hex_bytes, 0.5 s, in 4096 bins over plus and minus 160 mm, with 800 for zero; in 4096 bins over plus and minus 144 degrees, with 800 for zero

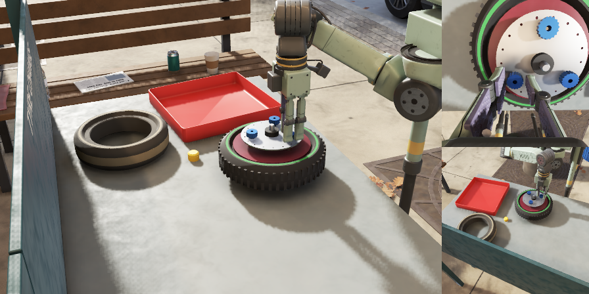R 131 536 1020, 0 100 0, -29 0 96, 31. Camera 1547, -2 49 87, 100 4 0

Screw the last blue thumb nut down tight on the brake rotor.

8018047FB80180089BDB6
